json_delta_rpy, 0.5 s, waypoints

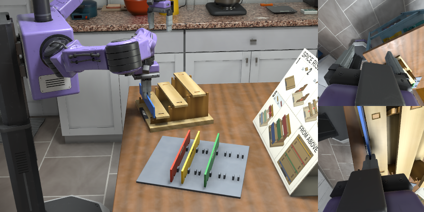R 370 -204 93, 0 0 -100, 99 -12 0, 4. L 584 193 241, 0 0 -100, 50 -87 0, 94. Base. Camera -86 -1545 689, 32 85 -41, 93 -36 -2

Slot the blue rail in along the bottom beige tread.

{"right": {"position": {"x": 0.2, "y": -0.2, "z": -19.6}, "rotation": {"roll": 0.0, "pitch": 0.0, "yaw": 0.5}, "grip": 0.00}, "left": {"position": {"x": 0.0, "y": -0.3, "z": 0.1}}}
